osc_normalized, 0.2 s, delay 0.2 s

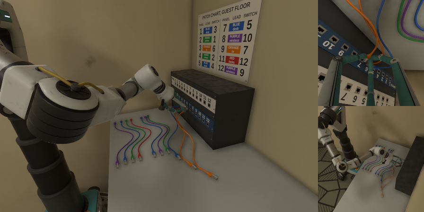R 687 -15 920, 62 27 -73, -39 92 1, 7, tips 0 -20 199, 4 2 200, -4 1 199. Base. Camera 395 -685 1262, 22 89 -40, 96 -27 -6

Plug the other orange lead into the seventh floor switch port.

[0.008, 0.002, 0.000, 0.018, 0.019, -0.021, 0.88, 0.000, 0.000, 0.000, 0.000, 0.000, 0.000, 0.000, 0.000, 0.000, 0.000, 0.000, 0.000]
